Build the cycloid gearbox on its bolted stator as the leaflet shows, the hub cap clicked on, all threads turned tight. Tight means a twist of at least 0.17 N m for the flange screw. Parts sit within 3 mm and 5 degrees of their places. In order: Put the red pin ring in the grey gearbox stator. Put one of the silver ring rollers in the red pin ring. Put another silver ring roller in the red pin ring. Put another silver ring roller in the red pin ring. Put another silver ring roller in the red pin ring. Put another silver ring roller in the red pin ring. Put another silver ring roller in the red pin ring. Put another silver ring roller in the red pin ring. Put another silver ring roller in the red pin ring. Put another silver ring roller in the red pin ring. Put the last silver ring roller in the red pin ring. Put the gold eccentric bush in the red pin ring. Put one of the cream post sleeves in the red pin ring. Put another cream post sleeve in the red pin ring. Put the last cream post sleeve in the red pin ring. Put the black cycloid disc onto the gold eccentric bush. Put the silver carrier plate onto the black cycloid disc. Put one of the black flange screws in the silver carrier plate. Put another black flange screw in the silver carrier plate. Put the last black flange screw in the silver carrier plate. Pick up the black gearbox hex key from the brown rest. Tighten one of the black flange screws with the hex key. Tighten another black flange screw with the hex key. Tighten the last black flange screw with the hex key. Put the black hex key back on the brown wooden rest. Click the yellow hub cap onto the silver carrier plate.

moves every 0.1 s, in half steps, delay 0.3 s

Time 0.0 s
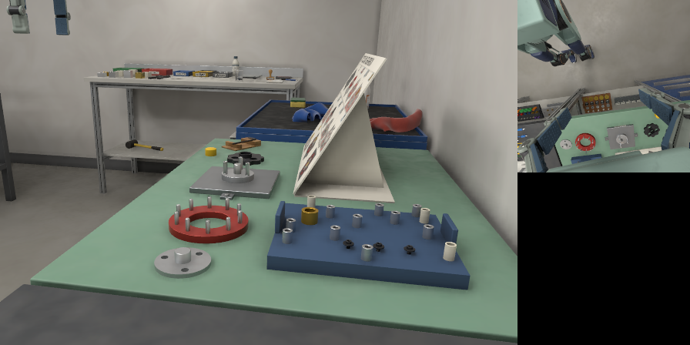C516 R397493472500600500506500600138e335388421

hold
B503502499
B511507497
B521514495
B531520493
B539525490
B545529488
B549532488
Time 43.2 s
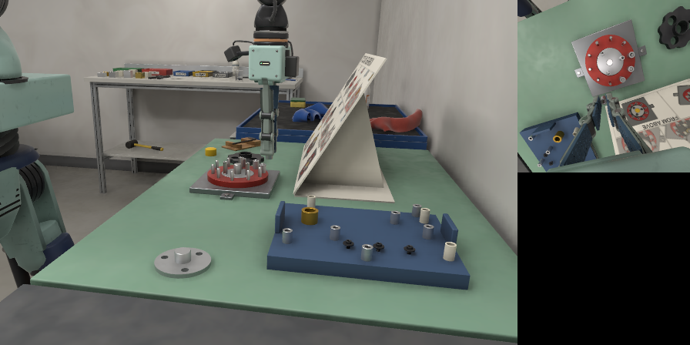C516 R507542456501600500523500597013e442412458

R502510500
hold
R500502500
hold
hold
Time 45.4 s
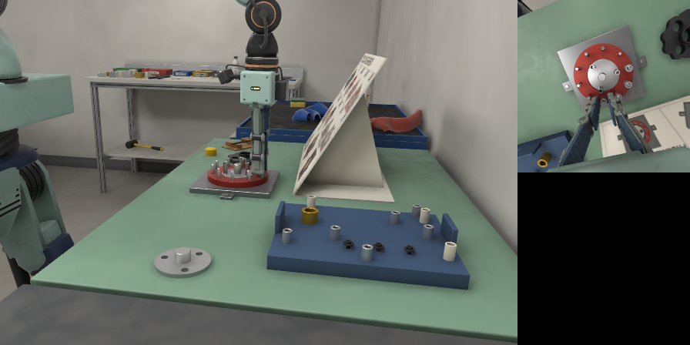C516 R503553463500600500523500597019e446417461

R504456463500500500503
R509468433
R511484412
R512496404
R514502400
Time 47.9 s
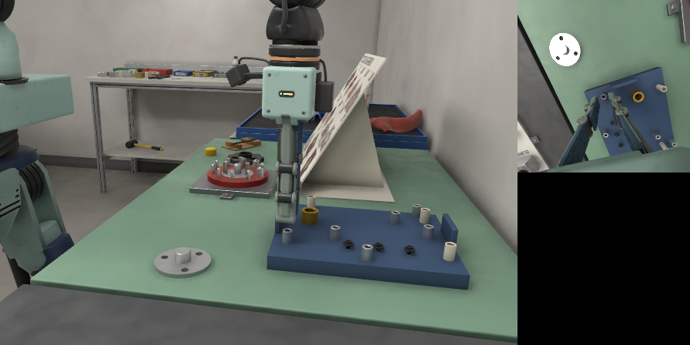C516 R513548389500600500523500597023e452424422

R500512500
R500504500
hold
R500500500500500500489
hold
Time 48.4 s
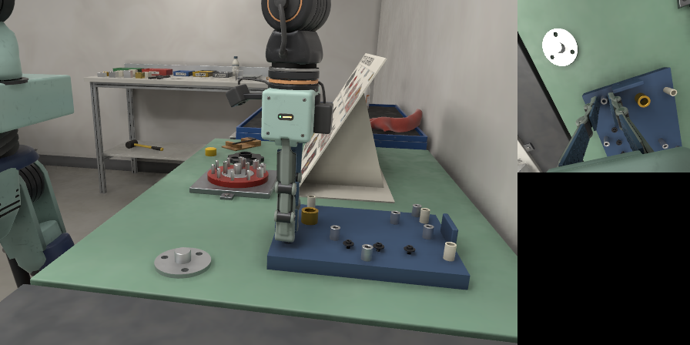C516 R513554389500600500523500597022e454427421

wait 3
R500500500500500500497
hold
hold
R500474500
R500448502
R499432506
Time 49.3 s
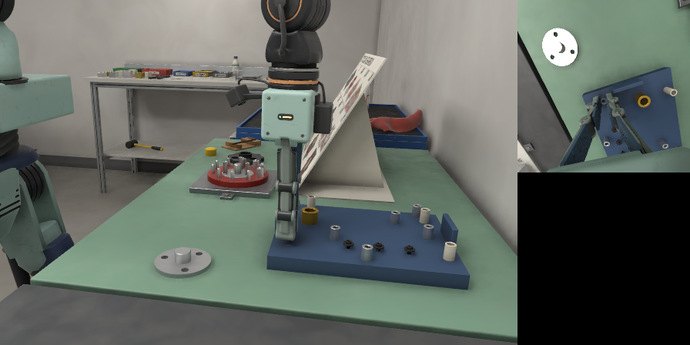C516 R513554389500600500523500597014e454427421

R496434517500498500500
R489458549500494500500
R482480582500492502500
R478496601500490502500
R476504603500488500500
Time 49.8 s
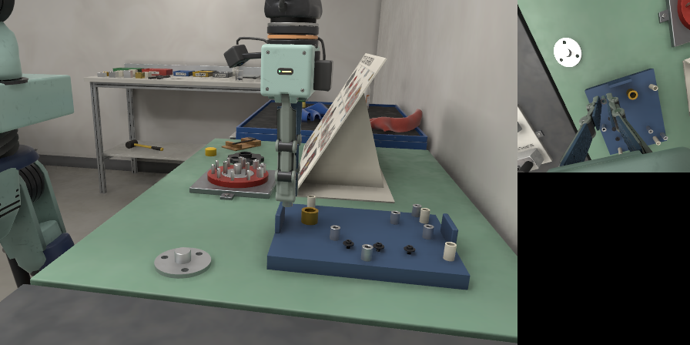C516 R512540392501600500522500598014e449420424

R475506605500488500500
R477504605500490502500
R477504605500490502500
R478506603502490500500
R477506605502488500500
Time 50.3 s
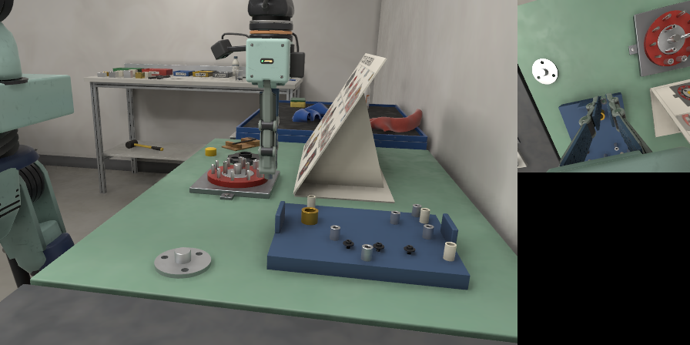C516 R506540420500600500512500599014e443411436

R476506603500488502500
R480512595500490502500e493498549
R484518578502492500500
R489524545
R494526521
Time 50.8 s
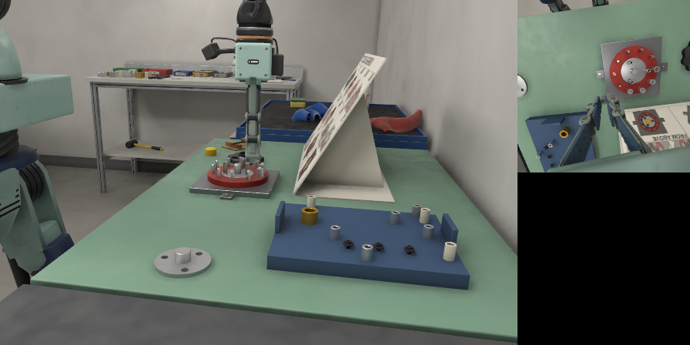C516 R499541449500600499501501600014e439408449

R498518504
R500508502
R500504500
hold
hold
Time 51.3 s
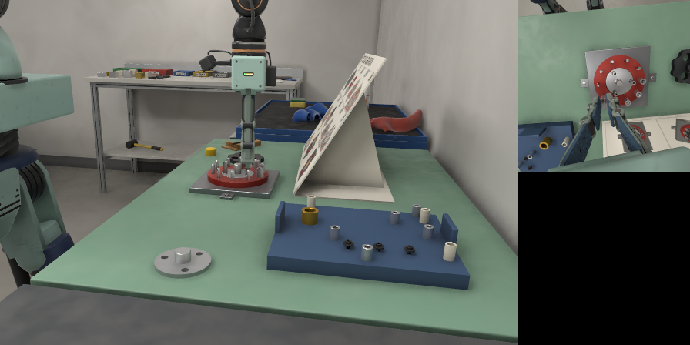C516 R497547458500600500499500600014e440410455

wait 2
R502502498
R504504496
R502516498
R500526500
R500528500
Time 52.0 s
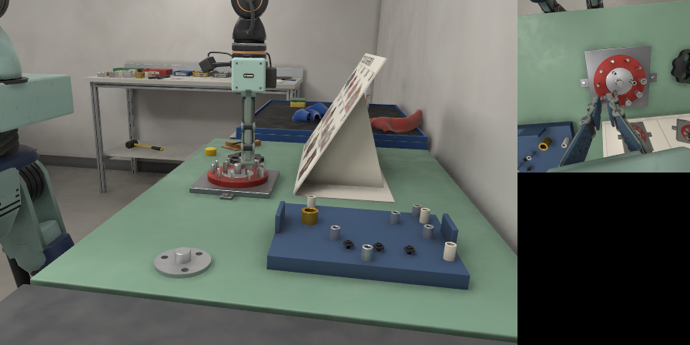C516 R497547457500600500499500600014e441410455

R502522500
hold
R500502500
hold
hold
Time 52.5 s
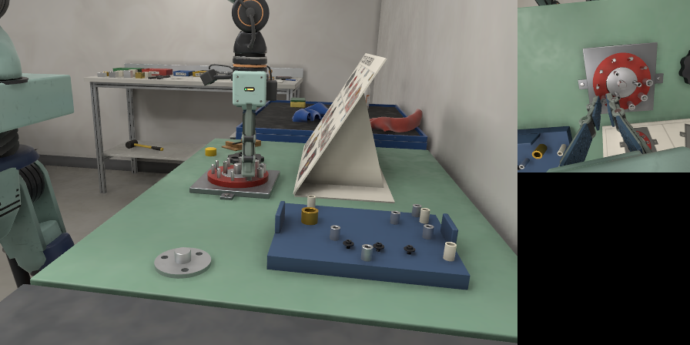C516 R498553457500600500499500600014e444414455

R500500500498500500505
hold
hold
hold
R500488498
R500466498
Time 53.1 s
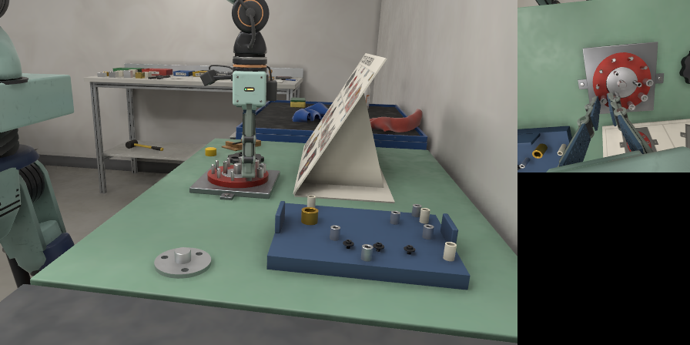C516 R498553457500600500499500600019e444414456

R508454483500502500503
R524460455500508500500
R535478430500514500500
R542492415502516500500
R543500411500516500500
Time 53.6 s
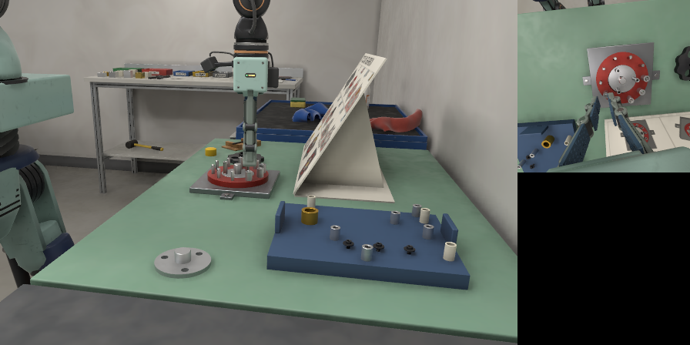C516 R499546454500600499500501600022e441411455

R545500411500516500500
R545500411500516500500
R545500409500518500500
R545500409500518500500
R545500411500516498500
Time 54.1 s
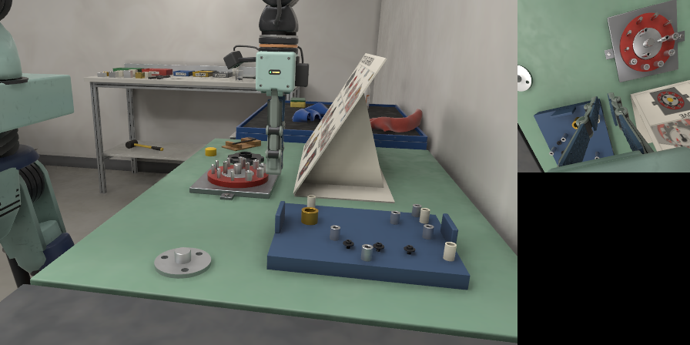C516 R511544431500600500516500599022e447414444

R545502409498516498500
R545502409498518498500
R540508420500516498500
R535516430500512500500
R523524451500508500500
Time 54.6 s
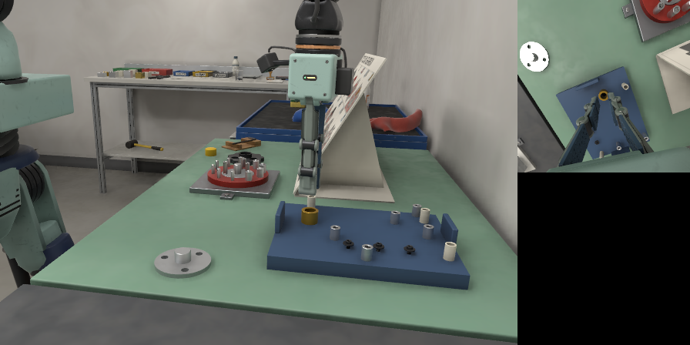C516 R523544406500600500531500595022e455424432

R512528479
R504520496
R502510500
hold
hold
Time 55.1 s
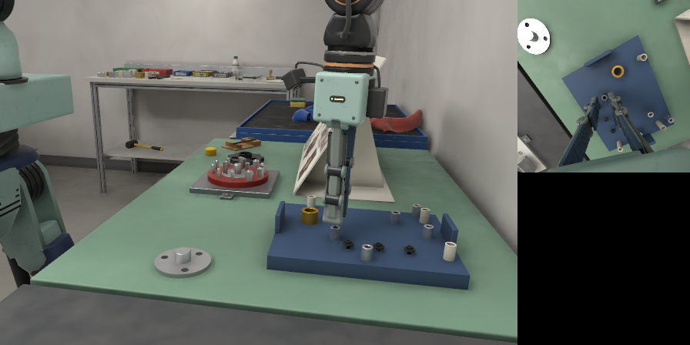C516 R530549392499600501539500592022e460437424

hold
R498510500
R498520500
R500520500
R502514500
hold
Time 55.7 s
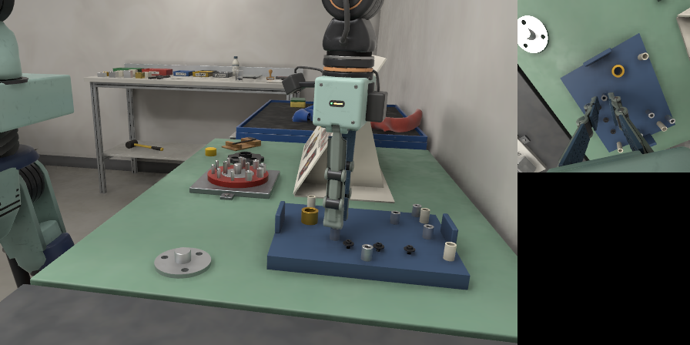C516 R530551392500600500539500592022e461437424

hold
R500500500500502500489
hold
hold
hold
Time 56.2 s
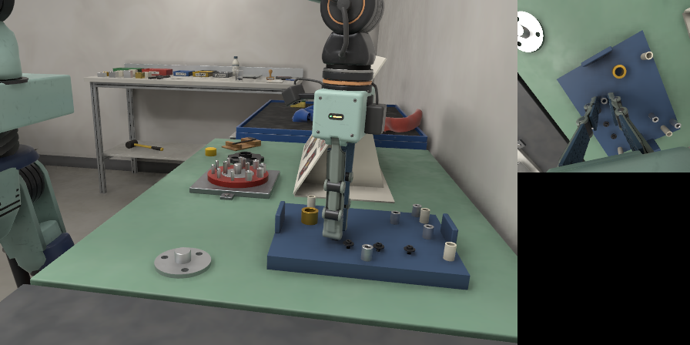C516 R530554392500600500539500592022e462439423

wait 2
R500474500
R496448504
R488440519
R474452541
R460470564
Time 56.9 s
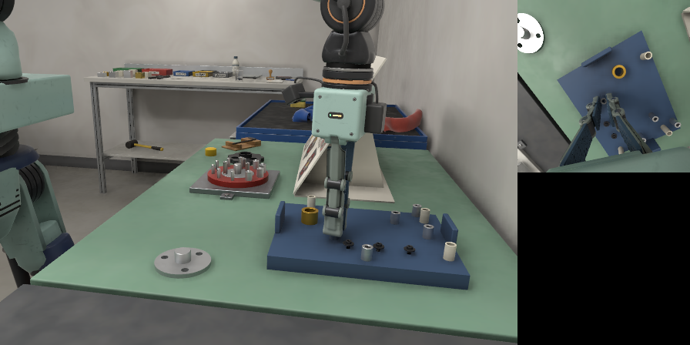C516 R530554392500600500540500592013e461438423

R450488582
R443496590
R441498592500498500500e466452558
R443500590e468458556
R443500590500500502500e467464548
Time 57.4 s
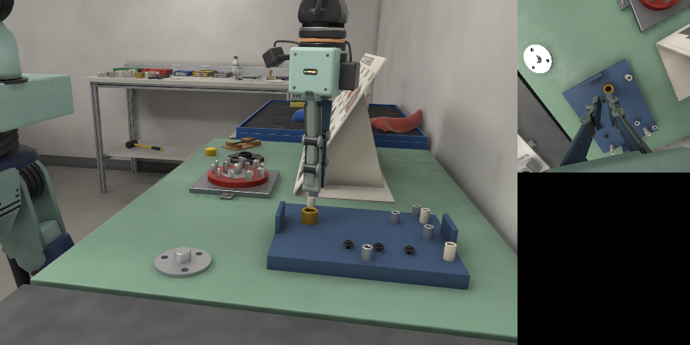C516 R522542406500600500540500592013e453423432

R441500592
R441500592
R443500590
R443502590
R450506582
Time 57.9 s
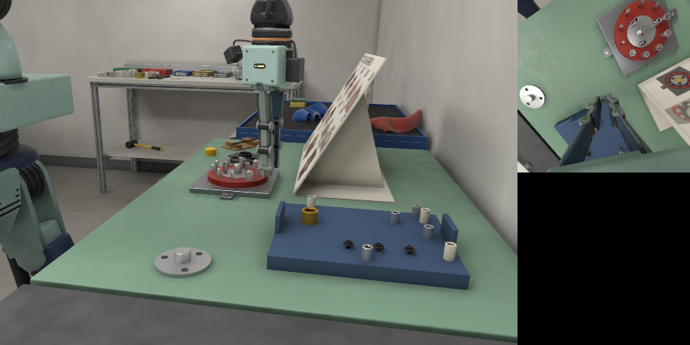C516 R506542431501600500539500592013e443411446

R459512567
R474522541
R490524517
R496518504
R498510500
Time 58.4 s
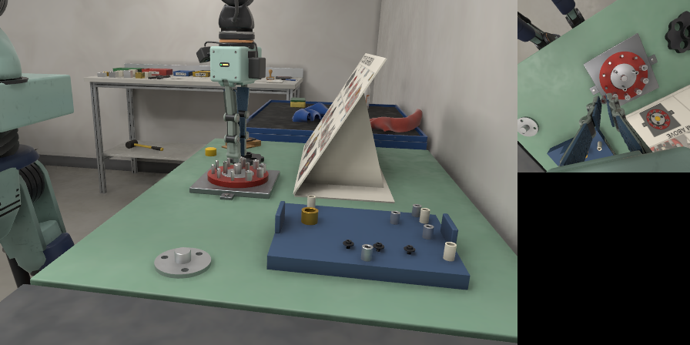C516 R491543454500600500539500592013e435406457

R500504500
hold
hold
R500500500
hold
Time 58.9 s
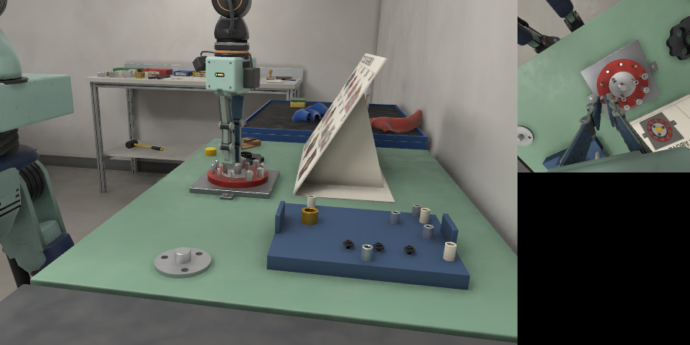C516 R490547456500600500539500592013e437407458

hold
R502502500
R502504500
R500516500
R500526500
R500528498
R500520500
R500510500
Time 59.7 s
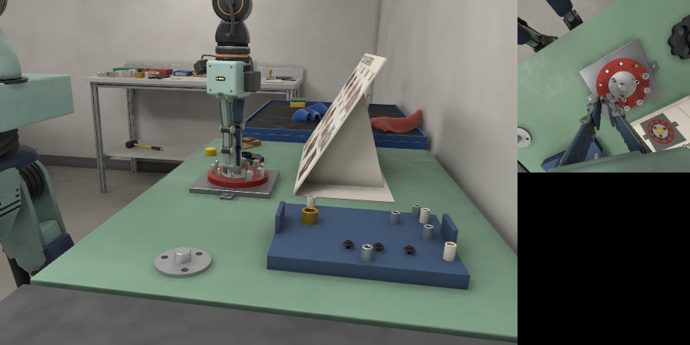C516 R490550456500600500539500592013e438408458

R500504500
hold
hold
R500500500500500500505
hold
hold
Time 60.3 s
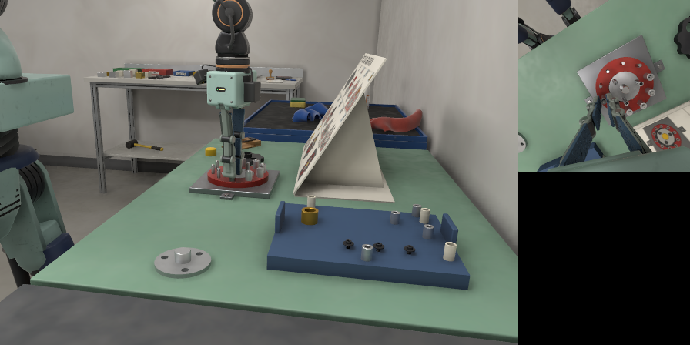C516 R490553456500600500539500592013e441411458

hold
R500486500
R502460498
R519452486500500498503
R549462465
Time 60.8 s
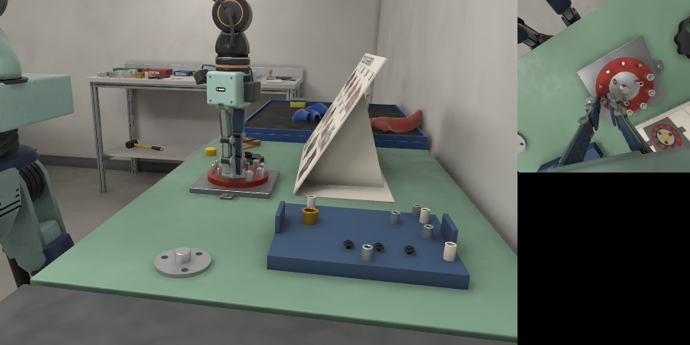C516 R490554456500600500539500592018e441411458

R575480446498500498500
R586494435
R588500435498500496500
R588500435497500494500
R590500435
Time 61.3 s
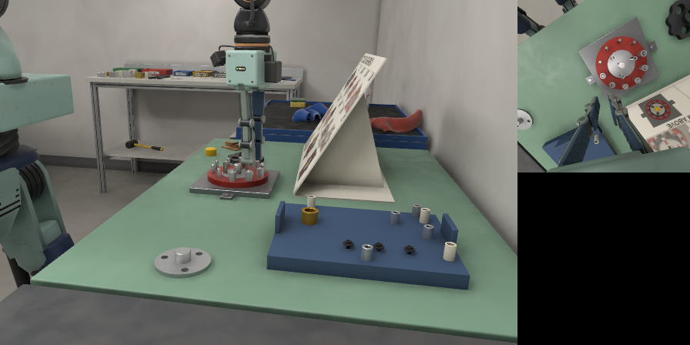C516 R500544449501600499539500592022e440409455

R588500437499500494500
R590500434
R590500434497500494500
R590502434497500494500
R590502434497500494500
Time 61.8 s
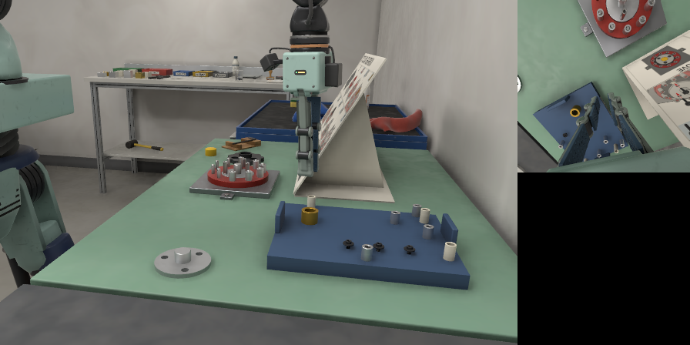C516 R526544429504600498539500592022e452421446

R586504437497500494500
R575514444497502494500
R552522460499502494500
R526528481
R510522495
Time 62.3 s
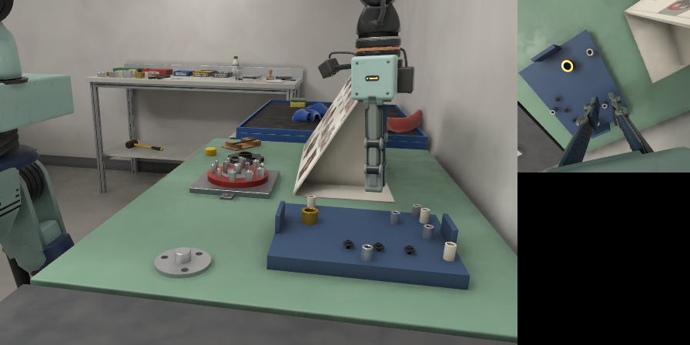C516 R550545412507600496539501592022e465442436

R504512502
hold
hold
hold
hold
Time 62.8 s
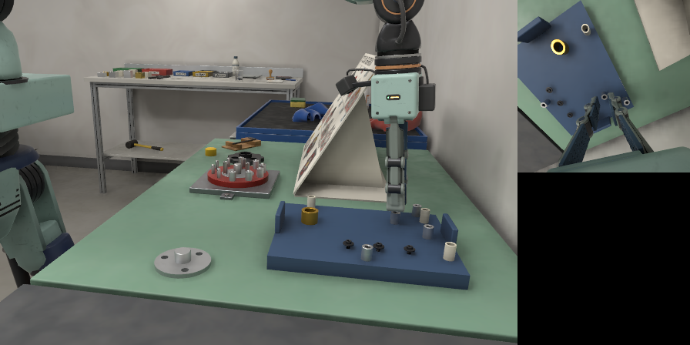C516 R556550408509599496540500592022e468453431

R500512502
R500522502
R500522502
R500512500
R498506500
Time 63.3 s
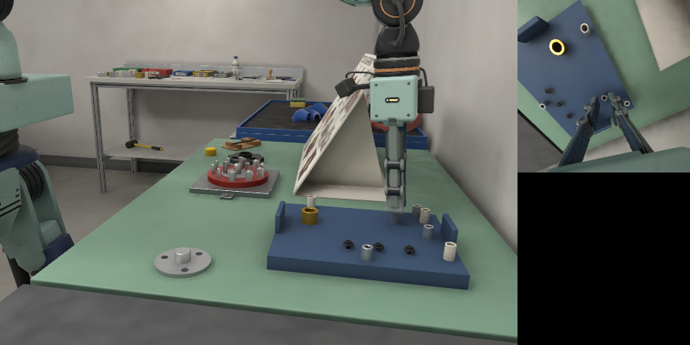C516 R556552408509599496540500592022e468453431

hold
hold
R500500500500500500489
R500500500
hold
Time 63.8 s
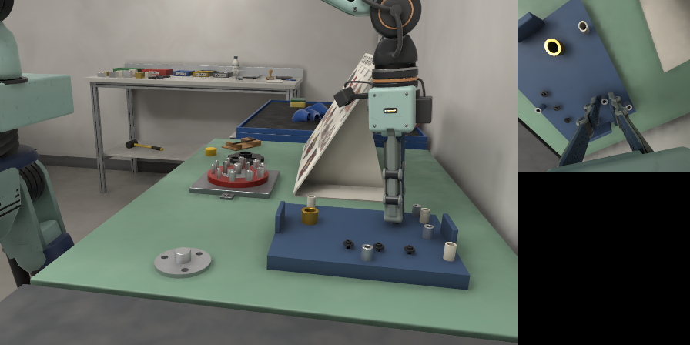C516 R555554408510599496540500592022e469455431

hold
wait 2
R500472500
R498446502
R481438514
R459452530
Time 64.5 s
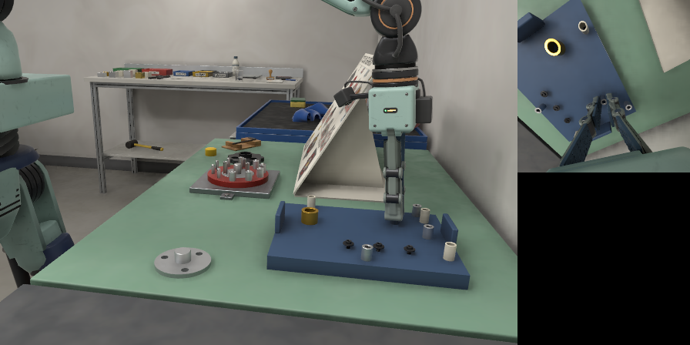C516 R555554408509599496540500592013e469455431

R434470547
R417490557
R410498564e453420551
R408500566498498502500
R410500564
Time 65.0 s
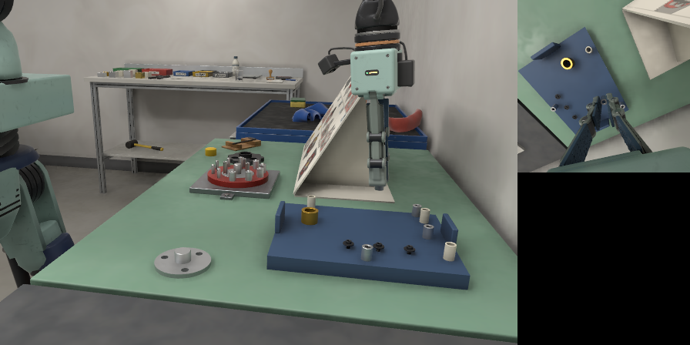C516 R547542414510599496540499592013e462436437

R408500564500500502500
R408500564
R408500566
R412500563
R410500564
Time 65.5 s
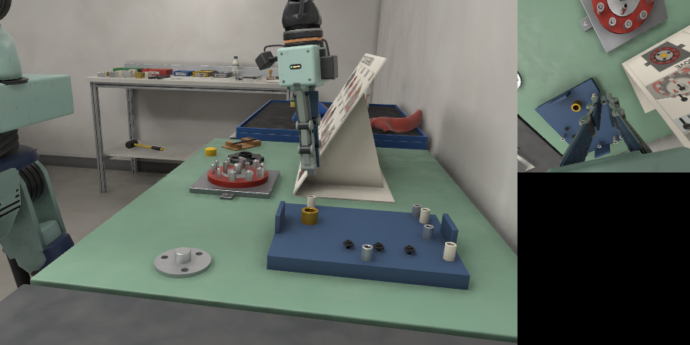C516 R522542432511599495539500592013e448416449

R410500564
R412502563
R419506557
R432512547
R457522531
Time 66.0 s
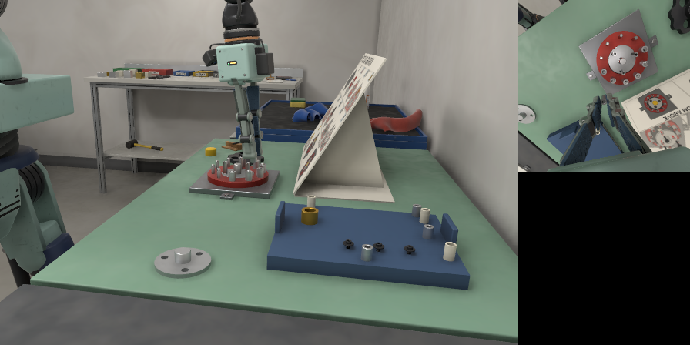C516 R500542448511599495540500592013e433405458

R481526514
R496520502
R500508500
R500502500
R500502500
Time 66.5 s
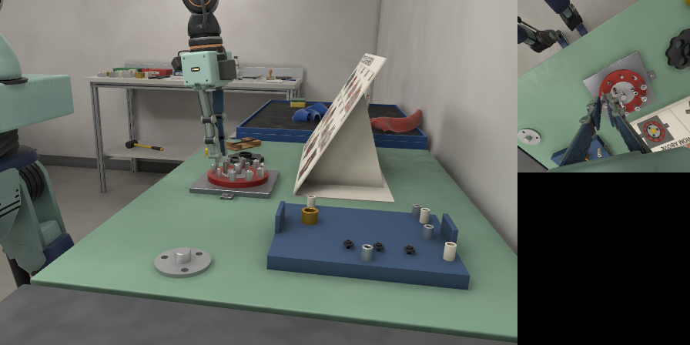C516 R482546460510599495540500592013e428403463

R500502500
hold
hold
R502502500
R502504500
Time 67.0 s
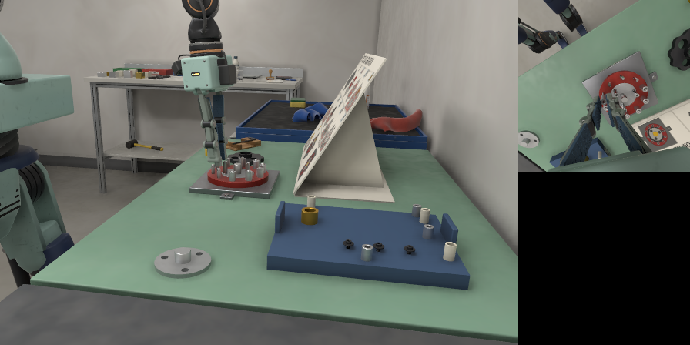C516 R482547460510599496540500592013e429403463

R502516500
R500526500
R500528500
R498520500
R500510500
hold
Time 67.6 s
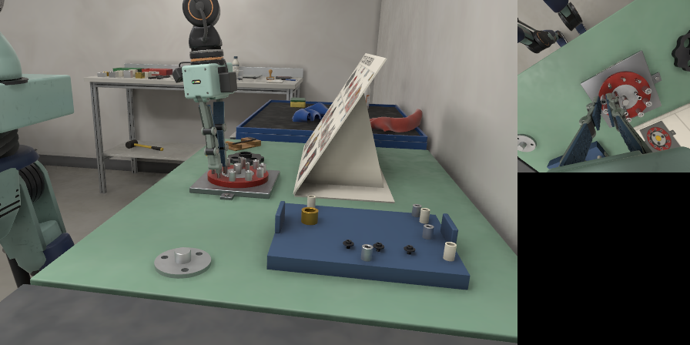C516 R482552460510599496540500592013e431405464

hold
R500500500500500500506
hold
hold
hold
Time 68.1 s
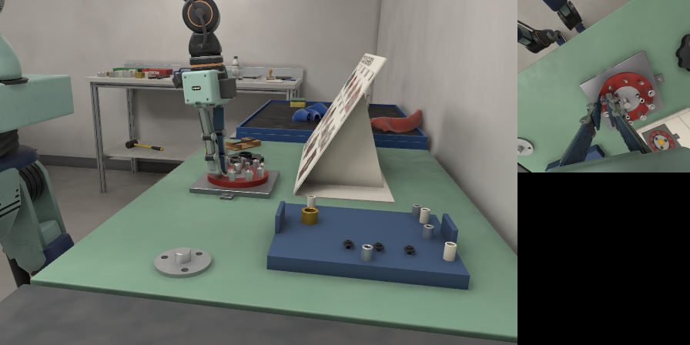C516 R482554460510599496540500592013e434407464

R500496500
R500476500
R504454496500498500500
R519454470500492502503
R538468442500486502500
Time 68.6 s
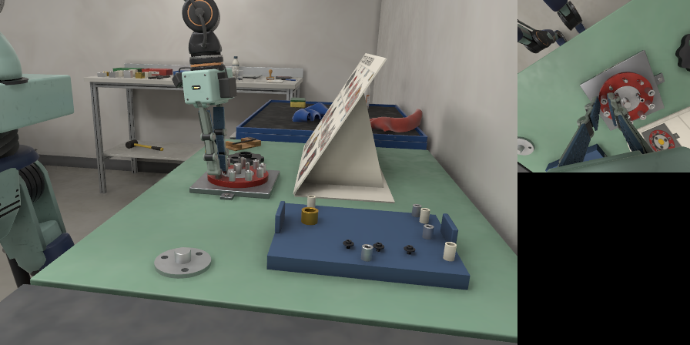C516 R482553460510599496540500592019e433407464

R553484424502482504500
R556496418502480504500
R559500411500480504500
R559500411500480502500
R559500413500478502500
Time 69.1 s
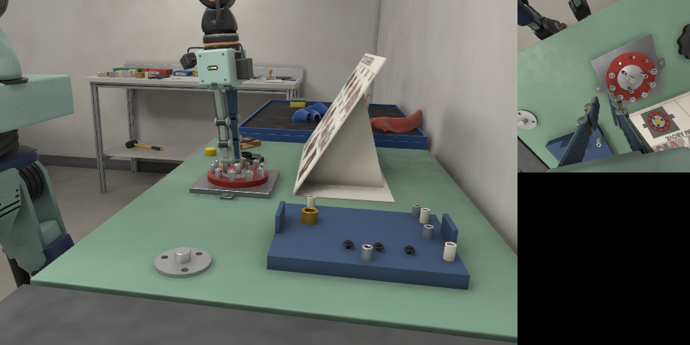C516 R489544449509600497531500595022e432403455

R559502411500478502500
R559502411500478502500
R559502411500480502500
R558500416500480502500
R557500414498480502500
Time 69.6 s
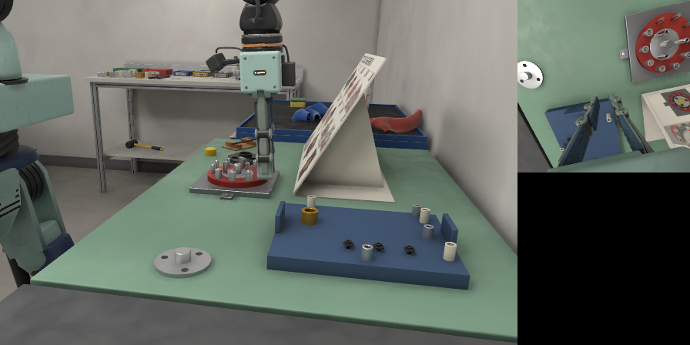C516 R507544423505600500508500600022e443411439

R559500411498480502500
R559502411500478502500
R559502411500478500500
R558502416498480500500
R553510424498482500500
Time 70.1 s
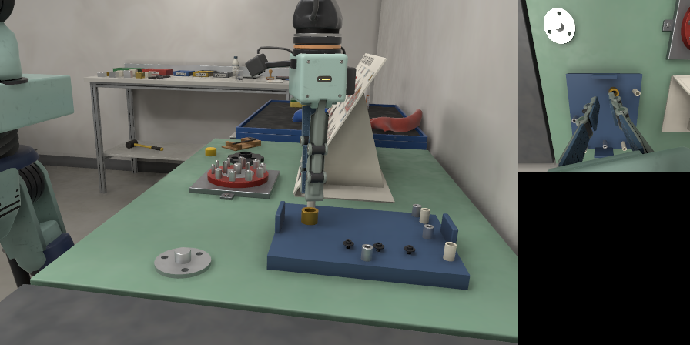C516 R524544398501600500488500599022e452424424

R544520439498486500500
R526526463
R511526485500498498500
R502518500
R502508502
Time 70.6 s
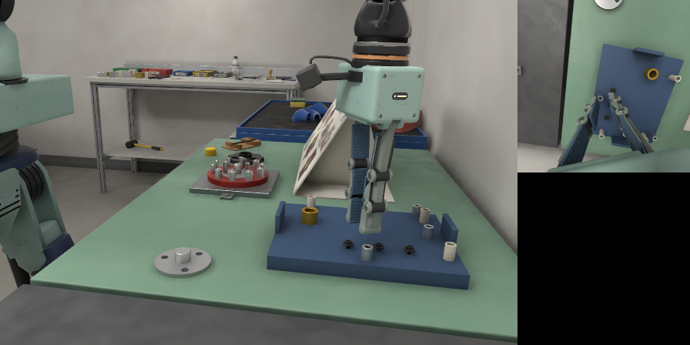C516 R537547378499600500472500596022e461446411

hold
R500500500
hold
hold
R500510500
